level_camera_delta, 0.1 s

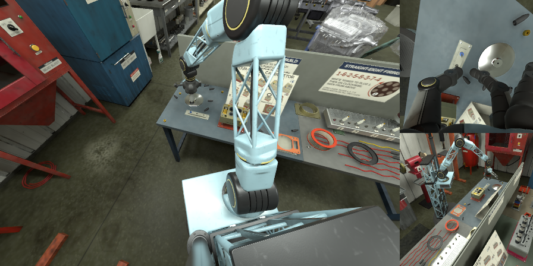R -58 658 716, -1 100 8, -8 -8 99, 15, tips 0 -20 176, 30 125 157, 0 18 178, -30 124 157. Base. Camera 1614, 0 83 55, 100 0 0

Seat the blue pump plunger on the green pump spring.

R488513488500503500499t500500500i500499500m500500501r500500500 B500500500
